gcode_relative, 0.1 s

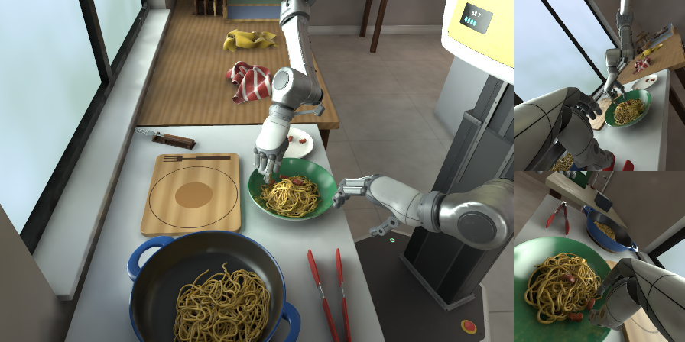R 469 -201 49, 0 0 -100, 79 61 0, 18, tips 15 26 135, 16 75 135, 7 47 80, -11 44 71. L 416 82 157, 18 -39 -90, -38 82 -43, 69, tips 12 -8 134, 25 -94 135, 6 -94 135, -12 -94 131. Base. Camera 816 466 705, -31 -69 -65, -92 40 2

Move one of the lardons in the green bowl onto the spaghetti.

T1 G91 G1 X-0.1 Y-0.2 Z-5.1 A0.0 B0.0 C0.0 S18.2
